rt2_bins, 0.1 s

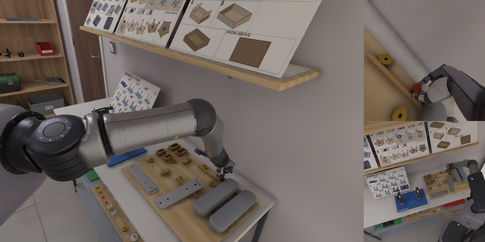R 483 -523 34, 0 0 -100, 74 -67 0, 11, tips 13 20 105, 14 50 106, 5 37 56, -8 34 51. Base. Camera -225 -411 655, 88 10 -47, 14 -99 5

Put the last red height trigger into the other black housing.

0 129 132 133 128 126 117 255 128 128 128 128 128 128 128 128 127 128 128 128 128 128 128
